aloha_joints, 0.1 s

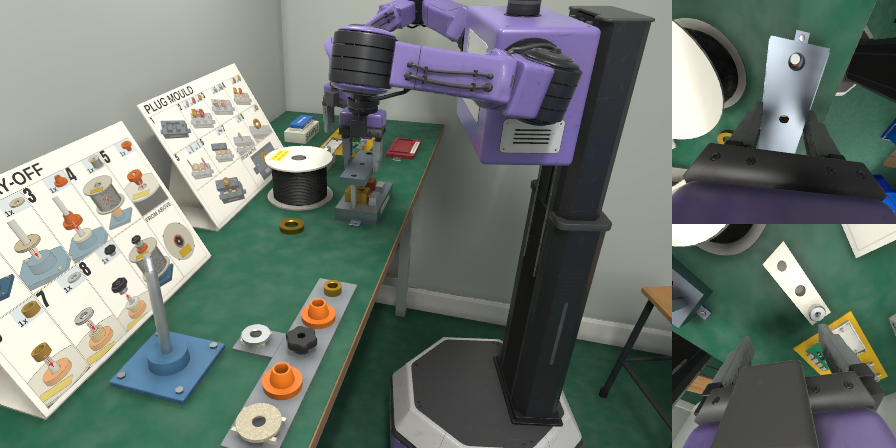R joints 115 66 57 126 -60 -91 38, 408 -244 104, 0 0 -100, 72 -70 0, 94. L joints 102 18 75 115 -58 -89 -162, 352 -15 106, 0 0 -100, -97 23 0, 56. Torso joints 731. Base. Camera 340 1093 553, 6 -88 -48, -100 -6 -1
[1.782, 0.319, 1.307, 2.013, -1.008, -1.561, -2.834, 0.59, 2.005, 1.149, 0.999, 2.193, -1.053, -1.589, 0.658, 1.00, 0.731, 0.000, 0.000, 0.000]

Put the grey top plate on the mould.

[1.774, 0.317, 1.298, 2.014, -1.026, -1.552, -2.834, 0.48, 2.005, 1.151, 0.998, 2.196, -1.055, -1.589, 0.659, 1.00, 0.731, 0.000, 0.000, 0.000]
